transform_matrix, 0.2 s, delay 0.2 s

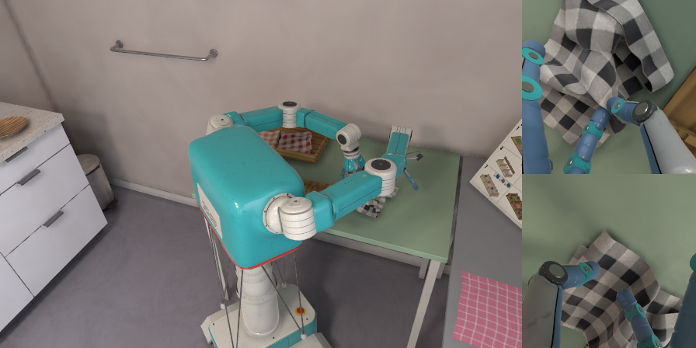R 599 -82 54, -2 1 -100, -94 -33 2, 27, tips 0 -20 123, 96 0 109, 0 20 123, -96 0 108. L 472 -30 63, 11 -22 -97, -93 -36 -2, 0, tips 0 6 124, 76 0 122, 0 -7 124, -75 0 122. Base. Camera -340 -948 1095, 31 72 -62, 88 -46 -9
right matrix: 0.327 -0.945 -0.023 0.599 -0.945 -0.328 0.009 -0.082 -0.016 0.019 -1.000 0.054; gripper: 0.027; thumb: 0.000 -0.020 0.123; index: 0.096 0.000 0.109; middle: 0.000 0.020 0.123; ring: -0.096 0.000 0.108
left matrix: 0.345 -0.933 0.107 0.472 -0.907 -0.360 -0.220 -0.030 0.244 -0.021 -0.970 0.063; gripper: 0.000; thumb: 0.000 0.006 0.124; index: 0.076 0.000 0.122; middle: 0.000 -0.007 0.124; ring: -0.075 0.000 0.122
base: 0.000 0.000 0.000

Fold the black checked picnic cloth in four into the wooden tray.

right matrix: 0.354 -0.935 -0.013 0.607 -0.935 -0.354 0.010 -0.069 -0.014 0.009 -1.000 0.040; thumb: 0.000 -0.021 0.123; ring: -0.096 0.000 0.109
left matrix: 0.345 -0.933 0.107 0.472 -0.906 -0.360 -0.220 -0.030 0.244 -0.021 -0.970 0.063; thumb: 0.000 -0.007 0.116; index: 0.075 0.000 0.122; middle: 0.000 0.012 0.112
